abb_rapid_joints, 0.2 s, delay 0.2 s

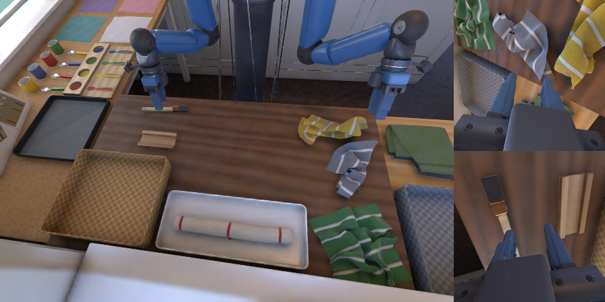R joints 29 -18 140 8 -108 -120, 324 -317 903, 26 1 -96, 96 7 26, 45. L joints 45 -2 138 22 -112 -122, 381 408 984, 50 0 -87, -87 -1 -50, 40. Torso joints 676. Base. Camera 858 51 1540, -47 -12 -87, -13 99 -6
T_ROB_R: MoveAbsJ [29.2,-18.1,139.7,8.2,-108.3,-120.0], vmax, fine, tool0;
T_ROB_R: g_MoveTo 44.9;
T_ROB_L: MoveAbsJ [45.3,-2.4,138.2,22.4,-112.1,-121.7], vmax, fine, tool0;
T_ROB_L: g_MoveTo 39.7;
Set_torso [676.1];
Set_base [0.0,0.0,0.0];

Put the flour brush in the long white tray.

T_ROB_R: MoveAbsJ [29.8,-18.3,139.3,7.6,-108.7,-120.9], vmax, fine, tool0;
T_ROB_L: MoveAbsJ [46.9,-2.5,138.4,22.8,-112.4,-123.1], vmax, fine, tool0;
